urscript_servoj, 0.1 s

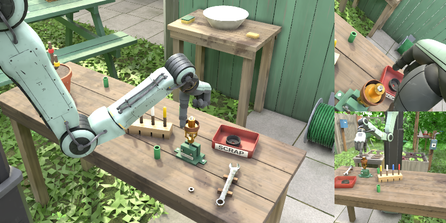R joints 39 10 112 22 -90 -32, 527 -251 213, 1 -1 -100, 100 -3 1, 79, tips 20 -11 148, 20 122 149, 8 53 90, -14 49 80. Torso joints 736. Camera -403 -672 911, 72 40 -56, 48 -88 -1
servoj([0.6893, 0.1706, 1.9494, 0.3766, -1.5744, -0.5545])
rq_move(80)
set_thumb([0.020, -0.011, 0.148])
set_index([0.020, 0.122, 0.149])
set_middle([0.008, 0.053, 0.090])
set_ring([-0.014, 0.049, 0.080])
set_torso([0.736])

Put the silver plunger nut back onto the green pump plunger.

servoj([0.7929, 0.1852, 1.9452, 0.4903, -1.6788, -0.7374])
rq_move(107)
set_thumb([0.020, -0.001, 0.149])
set_index([0.020, 0.113, 0.150])
